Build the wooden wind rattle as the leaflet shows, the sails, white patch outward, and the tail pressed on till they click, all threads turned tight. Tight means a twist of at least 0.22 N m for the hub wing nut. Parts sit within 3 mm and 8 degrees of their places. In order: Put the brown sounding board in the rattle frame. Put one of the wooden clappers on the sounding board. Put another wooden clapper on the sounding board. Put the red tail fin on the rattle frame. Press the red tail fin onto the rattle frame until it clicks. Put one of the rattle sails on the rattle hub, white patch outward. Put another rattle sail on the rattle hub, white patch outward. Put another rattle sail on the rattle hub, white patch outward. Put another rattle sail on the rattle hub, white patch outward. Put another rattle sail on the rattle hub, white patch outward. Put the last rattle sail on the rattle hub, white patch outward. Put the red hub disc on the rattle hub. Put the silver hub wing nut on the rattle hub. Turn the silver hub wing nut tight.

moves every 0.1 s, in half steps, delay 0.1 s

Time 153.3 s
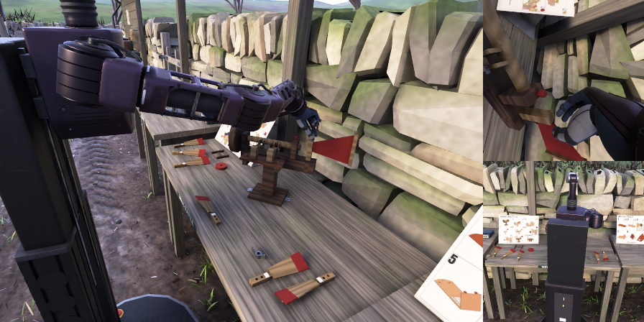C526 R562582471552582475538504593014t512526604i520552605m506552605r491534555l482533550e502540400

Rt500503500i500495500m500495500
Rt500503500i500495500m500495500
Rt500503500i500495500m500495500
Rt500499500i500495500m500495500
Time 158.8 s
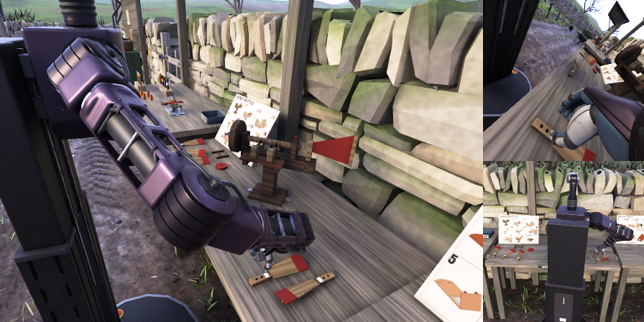C526 R514635378500600500455500589032t513517604i520562605m506562605r492534556l482533550e483555326

hold
hold
hold
R500498503
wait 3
R497520503
R499542504
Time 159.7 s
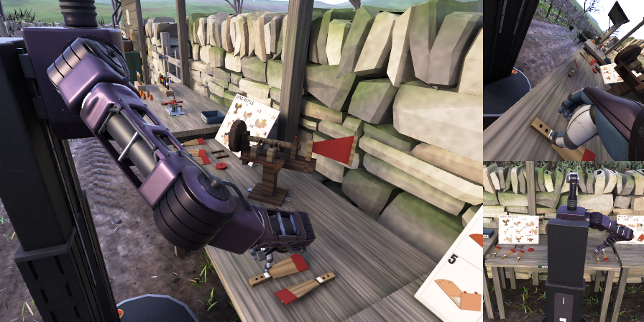C526 R514635379500600500455500589032t513517604i520562605m506562605r492534556l482533550e483556327

R499558504
R500560503
R497552503
R497540503
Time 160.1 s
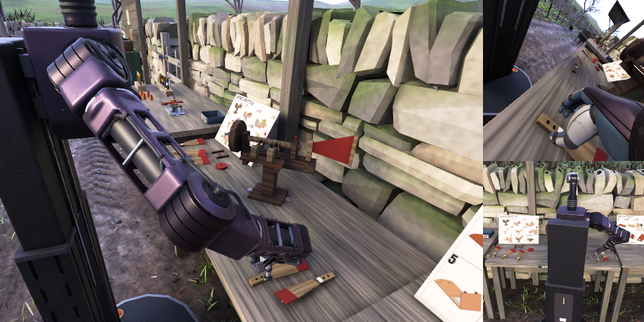C526 R515646379500600500455500589032t513517604i520562605m506562605r492534556l482533550e483563333

R497522500
R499508501
hold
hold
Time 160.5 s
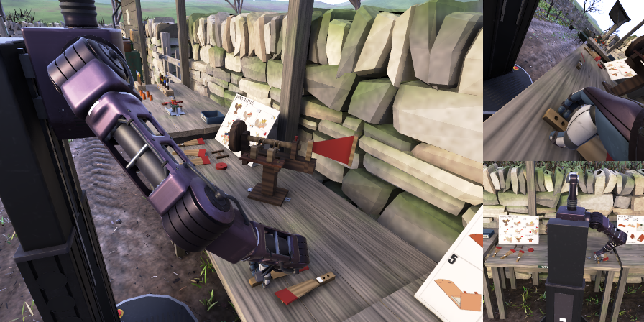C526 R514650379500600500455500589032t513517604i520562605m506562605r492534556l482533550e483565335

hold
Rt500505500i500495500m500495500
hold
Ri500495500m500495500
Rt500504500i500495500m500495500
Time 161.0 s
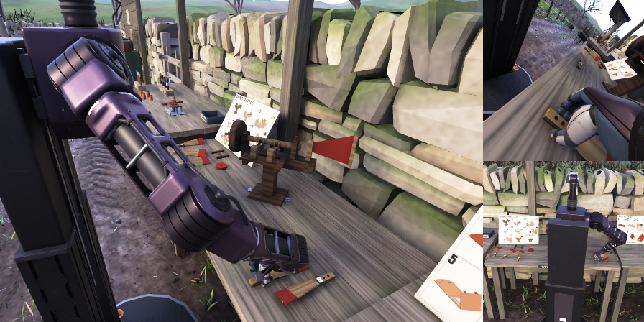C526 R514650379500600500455500589023t513521604i520557605m505557605r492534556l482533550e483565335

Rt500503500i500495500m500495500
Rt500504500i500495500m500495500
Rt500504500i500495500m500495500
Rt500499500i500495500m500495500
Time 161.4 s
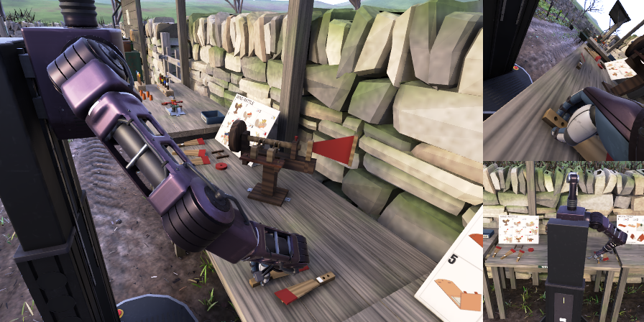C526 R514650379500600500455500589016t513524605i520552606m506552606r492534556l482533550e483565335

Rt500505499i500498499m500498499
Rt501515496i499494498m499495497r500500498l500500499
Rt503525491i498491496m499492495l500500498
Rt503526490i498489496m499489495r500500497l501500498
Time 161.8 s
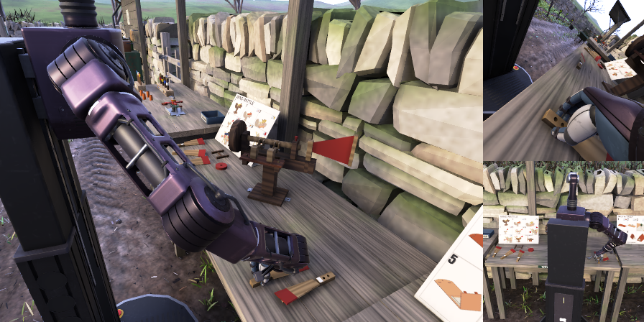C526 R514650379500600500455500589014t513525604i520551605m505551605r492534555l482533549e483565335

R499490501t503525490i498487495m499488494l501500498
R499472501r500500498l501500498
R497448497r500500498l500500498
R493428493500504500500r500500498l500500498e498450449
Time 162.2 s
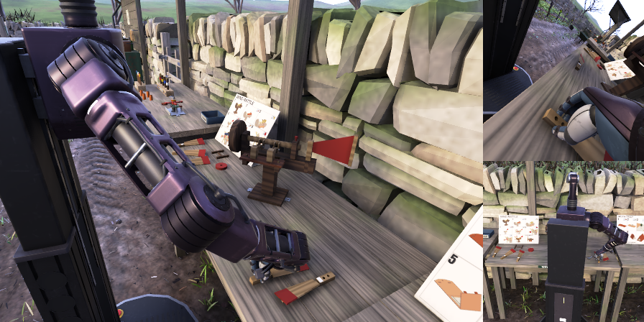C526 R514645379500600500455500589012t513526604i521551605m504551605r492533552l483533547e483562332

R481424477500512500500e486440433
R463436453500522500500r500500498l500500498e465436420
R449450435500528500500
R443464430500532500500
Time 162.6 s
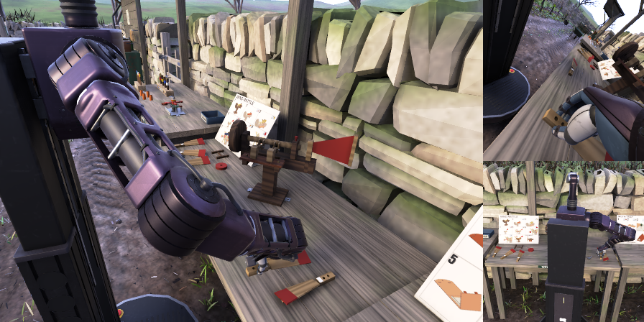C526 R510634373500600499464501593012t513526604i521551605m504551605r492533550l482533545e480553322

R449474435501530501500r500501498l500501499
R456480445501526501500
R465484456500520500500
R475488468500514500500
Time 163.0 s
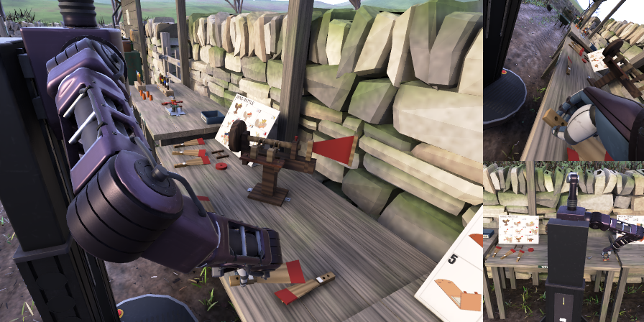C526 R500628359500600500484500599012t513526604i521551605m504551605r492534548l482534543e468539307

R485492481500508500500
R493498493t502524490r499501499l500501499
hold
hold
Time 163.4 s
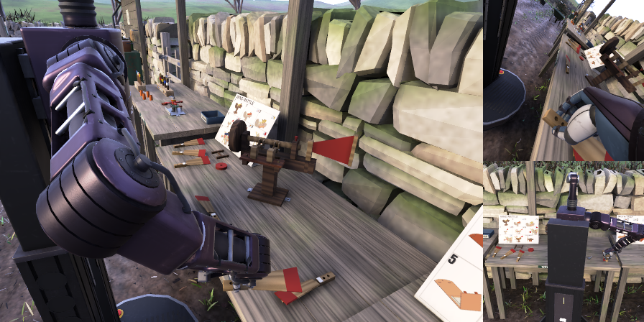C526 R498628356500600500488500599012t512526604i521551605m504551605r491535547l482535543e467537306

hold
hold
B499504500
B499511500
B498520500
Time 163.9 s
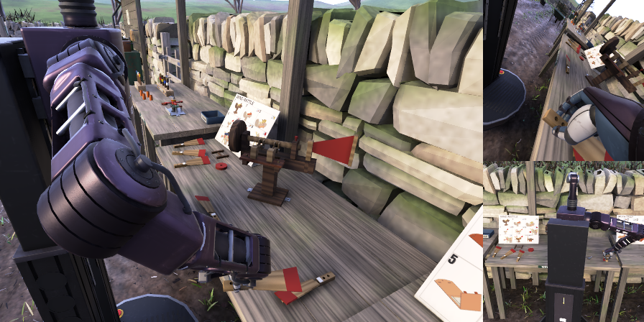C526 R498628357500600500488500599012t512526604i521551605m504551605r491535547l482535543e466537307

Ri497486494r500501500 B496528500
B495535500
B495542500
R499498501 B494548500
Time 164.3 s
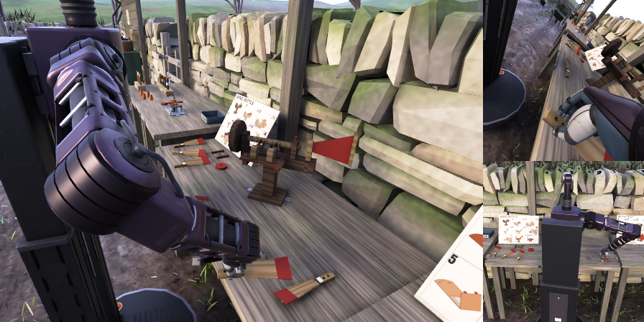C526 R492628369500600500488500599012t512526604i520550605m504551605r491536547l482535543e460537320

B493554500
B492559500
B492563500
B491566500
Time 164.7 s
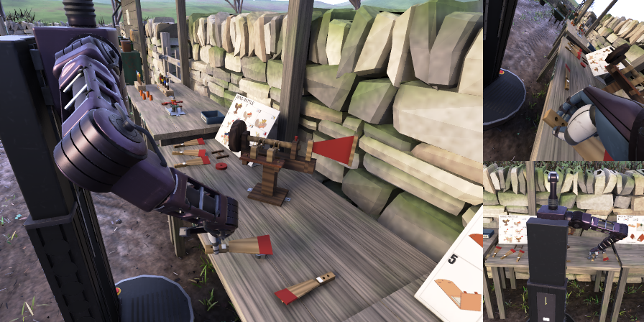C526 R483628387500600500488500599012t512526604i520550605m504551605r491536547l482535543e451537336

B491570500
B491571500
B491572501
B490572501
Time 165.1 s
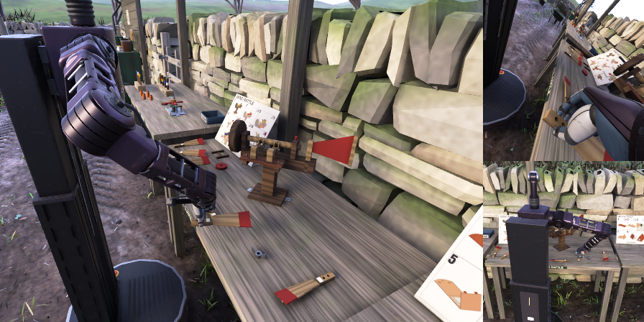C526 R467628417500600500488500599012t512526604i520550605m504551605r491536547l482535543e435537370

B490569500
B491568500
B492566500
B492563500
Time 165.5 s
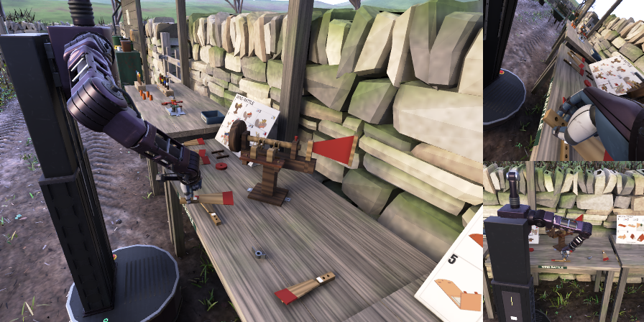C526 R455628441500600500488500599012t512526604i520550605m504551605r491536547l482535543e424537390

B492558500
B493552500
B494546500
B495540500
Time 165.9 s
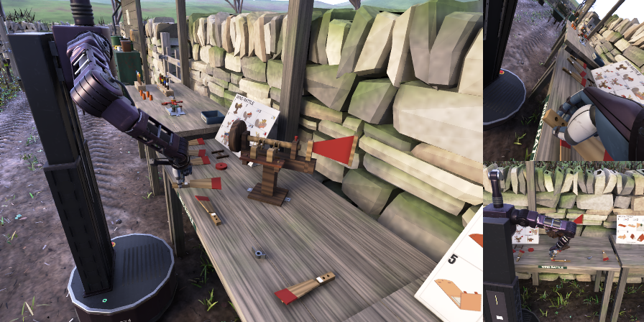C526 R444627464500600500488500599012t512526604i520550605m504551605r491536547l482535543e413537412

B496533500
B497525500
B498517500
B499509500
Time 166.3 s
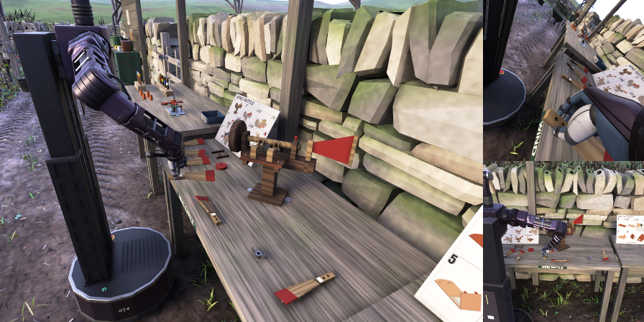C526 R437627478500600500488500599012t512526604i520550605m504551605r491536547l482535543e406537427

hold
hold
hold
hold
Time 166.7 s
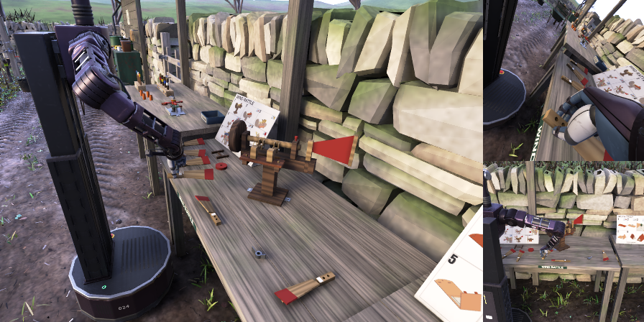C526 R436628478500600500488500599012t512526604i520550605m504551605r491536547l482535543e405537428

hold
R511494523496500501500
R523490544490502504500
R537486573486502505500
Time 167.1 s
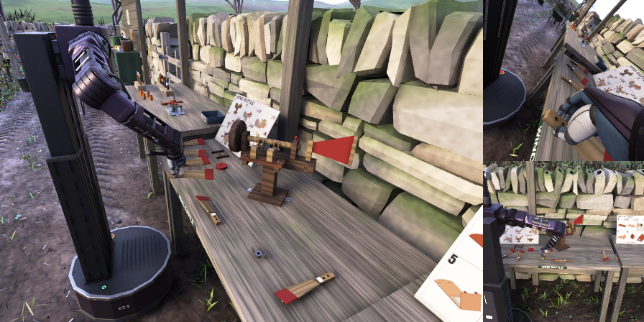C526 R438627481499600498488502599012t512526604i520550605m504551605r491536547l482535543e407538429

R542484593483504505500
R533492609482506501500
R516502615483512494500t504525490m501488495
R501510608490518484500
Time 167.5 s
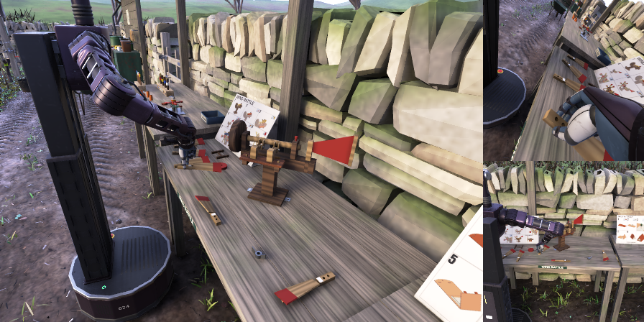C526 R444625496496599488490511599012t512526604i520550605m504551605r491536547l482535543e414544436

R494514595500524475500
R503518569509526469500
R515522544510526468500
R524520519510526468500
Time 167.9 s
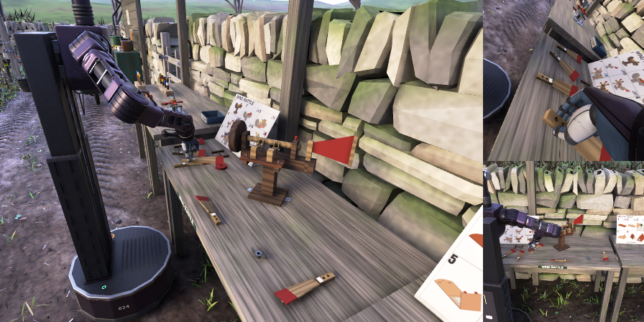C526 R445628515511599487508512599012t512526604i520550605m507551605r491536547l482535543e417554443

R525516506510526468500
R524506496512526466500
R521496493513526468500
R517488492513526468500
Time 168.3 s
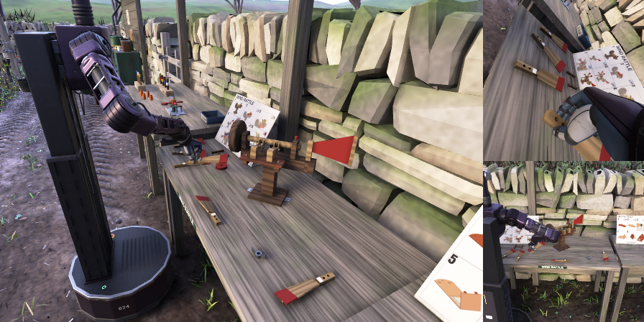C526 R451631517530595491527501596012t512526604i520550605m507551605r491536547l482535543e409561442

R516482493513524468500t505525490m498488495
R514480495513524468500
R513480496513526468500
R511480497512526466500
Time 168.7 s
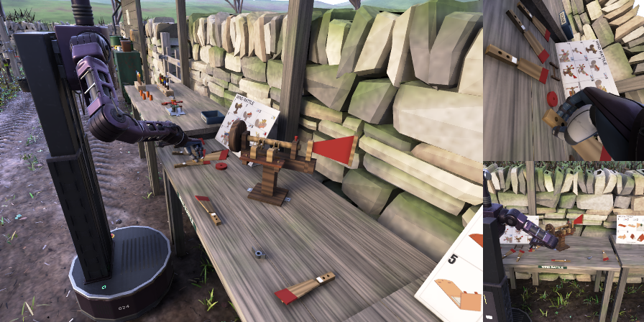C526 R454627515547588494541484590012t513526604i520550605m506551606r491536547l482535543e397568441

R510478499512526466500
R510476499512526466500
R509474497510526468500e426550535
R509472494509524466500e429544538
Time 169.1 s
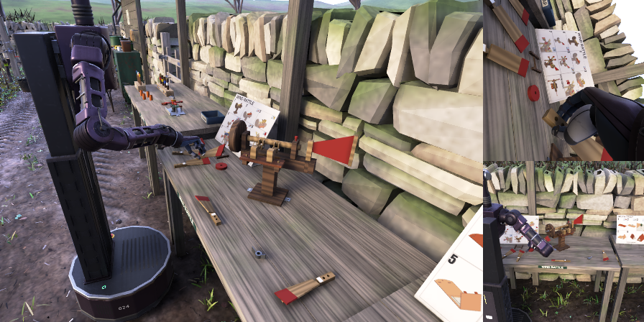C526 R457622515564577492551467579012t513525604i520550605m506551606r491536547l482535543e382578446

R510466493509522463500
R512464489508520462500
R512462486508520462500
R513460485506520463500e445528550
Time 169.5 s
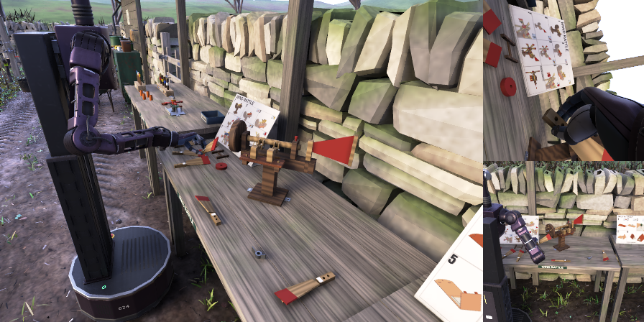C526 R460615512578561486552449569012t514525604i520550605m506550606r491536547l482535543e368586455

R514458483506520463500e465520542
R516458482505518462500
R516458482506518461500
R516456482506518461500
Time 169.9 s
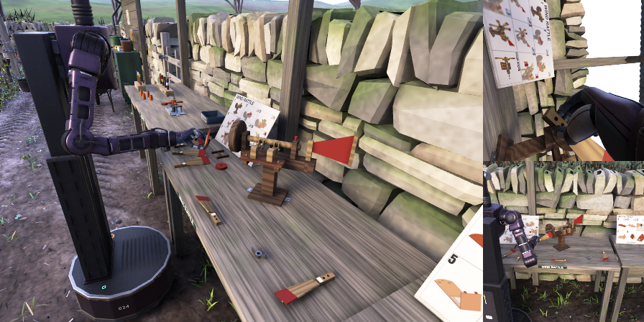C526 R463607508588541478546434559012t514525604i520550605m506550606r491536547l482535543e364589461

R516452482506516461500
R516452482505516459500
R517454480504516460500
R524454476505518462500
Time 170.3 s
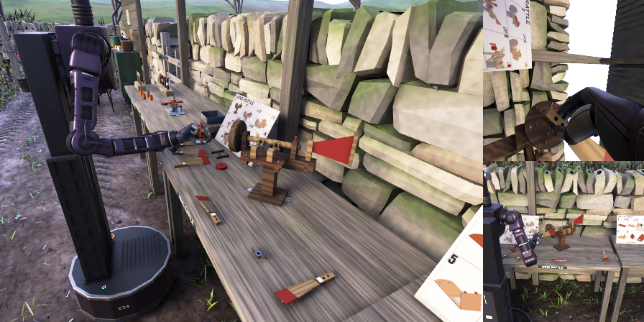C526 R466597504593518469532421551012t514525604i520550605m506550605r491536547l482535543e369590462

R533458474505516468500
R547472471503510477500
R556484471502506487500
R550494477t501525489i497487495m499489494
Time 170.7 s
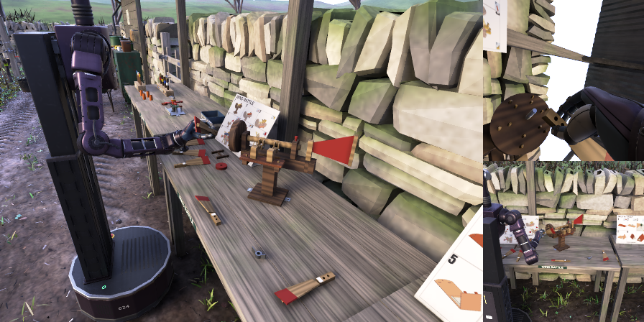C526 R474590498592501461520414547012t514525604i520550605m506550605r491536547l482535543e377591464

R536498485
R519500493
R509500497
R504500499
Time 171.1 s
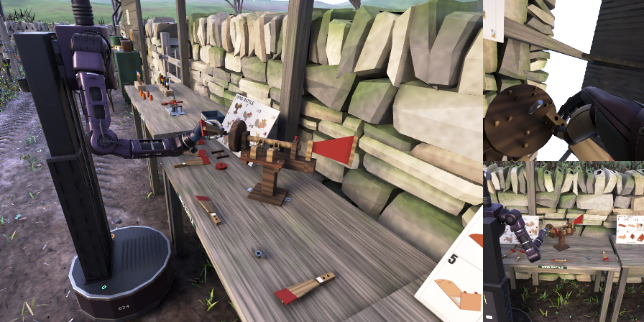C526 R480589495592500460520413546012t514526604i518551605m505550605r491536547l482535543e381590464

hold
hold
hold
Rt500525490
hold
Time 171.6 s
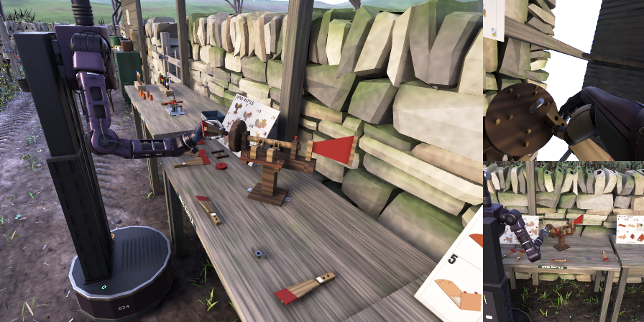C526 R481589495592500460520413546012t514526604i518551605m505550605r491536547l482535543e382590464

hold
R503498503496500501500
R506498503491498503500
R507498504487498504500
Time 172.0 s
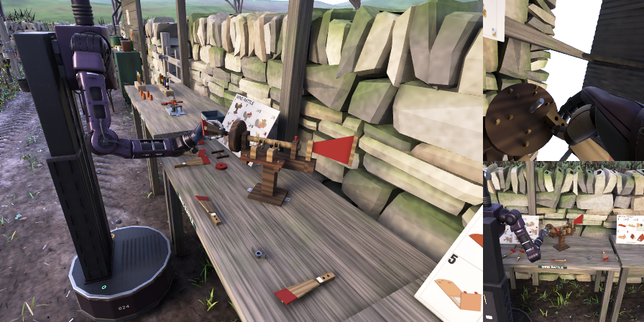C526 R481589495592500460520414547012t514525604i518551605m505550605r491536547l482535543e382590464

R506498503489498505500t499525490
R506498503490500504500
R504498501491500503500
hold
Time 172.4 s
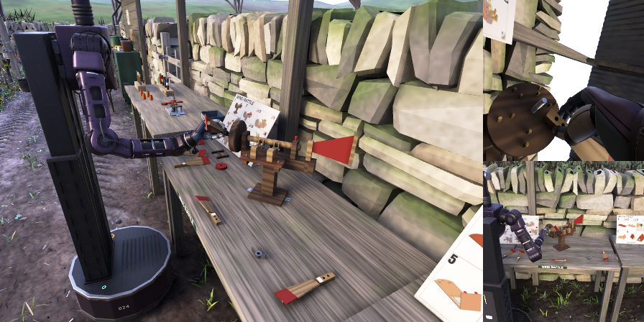C526 R482589495592500461522418553012t512525604i518551605m505550605r491536547l482535543e383589463

R501498501i500488496
R501500501499500501500
hold
hold
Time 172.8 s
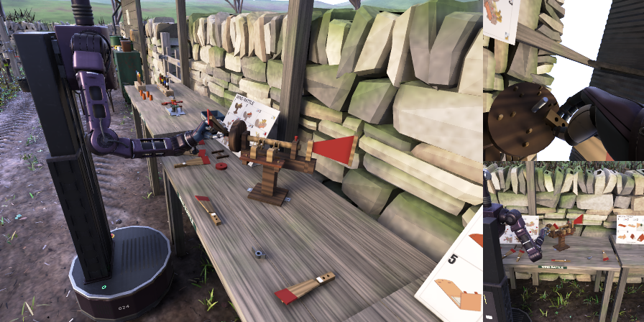C526 R483589495592499461523420555012t511526604i520550605m505551605r491536547l482535543e383589462

hold
hold
R497500503503500497500t504525490
R497500503506500494500
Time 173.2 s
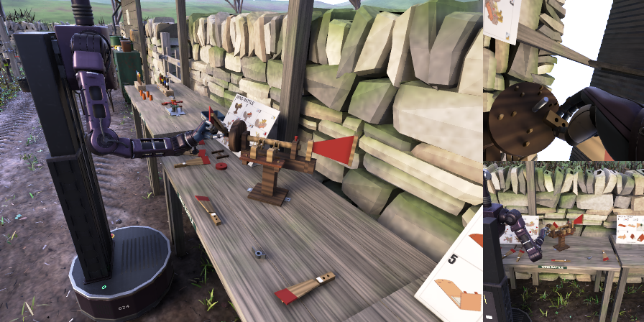C526 R483589495592500461523420555012t510526604i520550605m505551605r491536547l482535543e383589462

R500500503509500494500
R500498503509500494500
R500498503509500494500
R500500503509500494500
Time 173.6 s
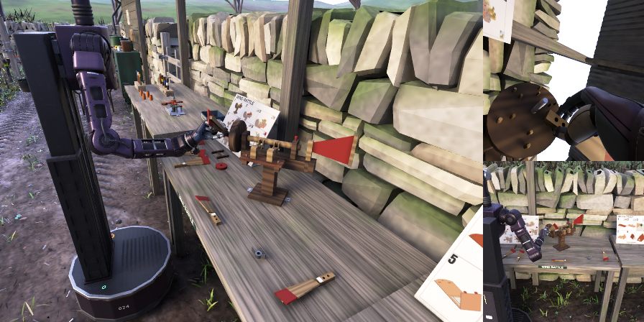C526 R483589495592499461520416551012t511526604i520550605m505551605r491536547l482535543e383589463

R500500503510502493500t504525490i497488495
R500500503509500494500
R499500501507500496500
R499500501506500497500
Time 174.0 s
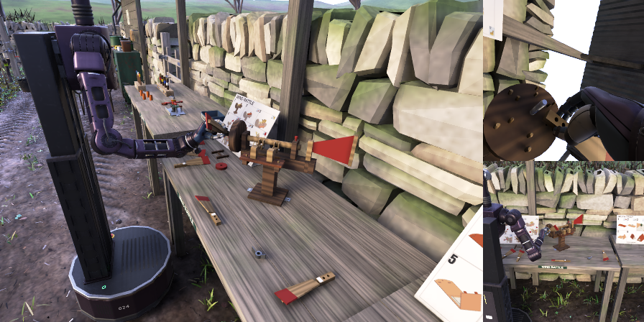C526 R483589495592497461517412545012t511526604i519550605m505551605r491536547l482535543e385590465

R499500501504502496500
hold
R500500503501500499500
hold
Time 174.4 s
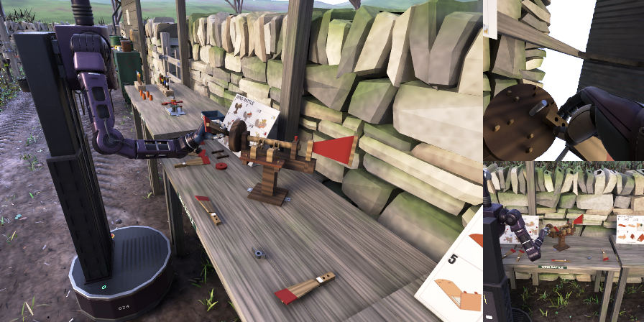C526 R483589495592497460515411543012t511526604i519550605m505551605r491536547l482535543e385590466

hold
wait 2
R500498500499500501500
hold
R500498500497498503500
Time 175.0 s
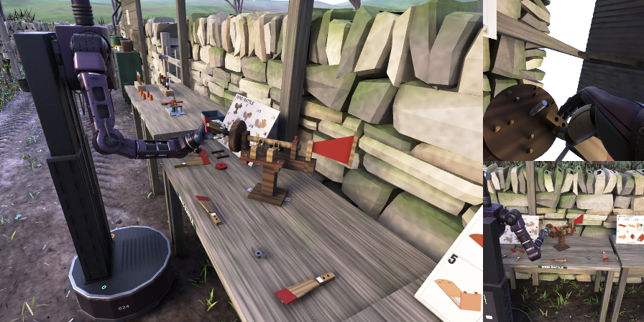C526 R483589495592497460516411543012t512526604i519550605m505551605r491536547l482535543e385590466

R501500501t505525490m499488494
R501500501497498503500
R501500501
R503498500499498501500
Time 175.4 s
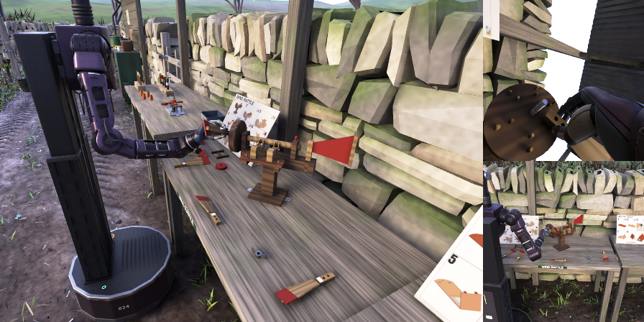C526 R483589495592498461516412544012t514525604i519551605m505550605r491536547l482535543e385590465

R504498499
R507498499t500525490m500490495
R507500499
R509500497499500501500
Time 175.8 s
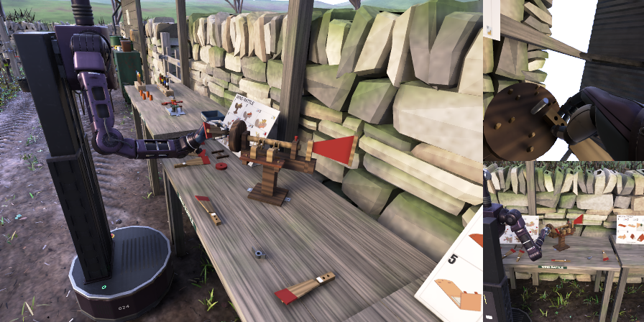C526 R484589495592498462516412544012t515525604i518551605m505549604r491536547l482535543e386589465

R509500497
R509500497
R510500499
hold
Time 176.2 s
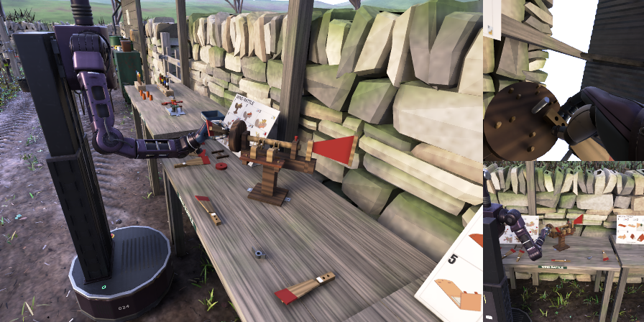C526 R485589494593498462517412545012t513525604i518550605m505550604r491536547l482535543e386589465

R509500497
hold
hold
Rt500525490
hold
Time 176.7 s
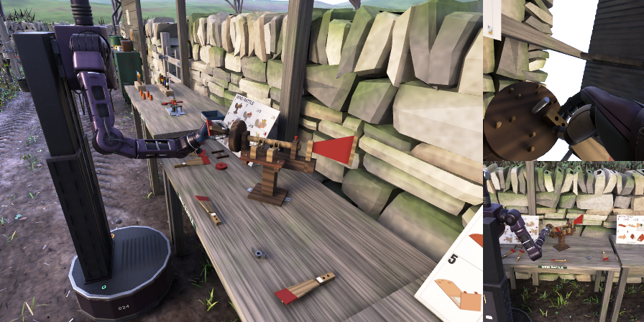C526 R485589494593498462517412545012t513525604i518550605m505550604r491536547l482535543e386589464

hold
hold
hold
R493500504499500501500
